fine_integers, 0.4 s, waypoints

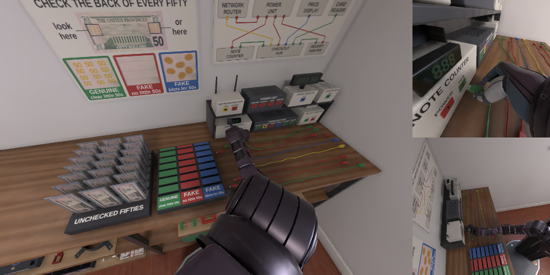R 311 -666 42, 44 -39 -81, -65 -76 1, 4, tips 12 27 105, 13 50 105, 5 38 53, -8 36 47, -18 35 43. Base. Head -52 45. Camera 100 -68 624, 44 -56 -71, -79 -61 0
31052,-66551,4204,26221,-9738,8406,381,1214,2742,10454,1308,5009,10540,533,3757,5285,-816,3581,4732,-1822,3476,4266,0,0,0,-9084,7844

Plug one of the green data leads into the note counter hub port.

31330,-66897,4280,26222,-9735,8408,0,1483,4810,9688,1723,2920,9641,529,3757,5274,-827,3506,4786,-1795,3479,4262,8,1,1,-9062,7845
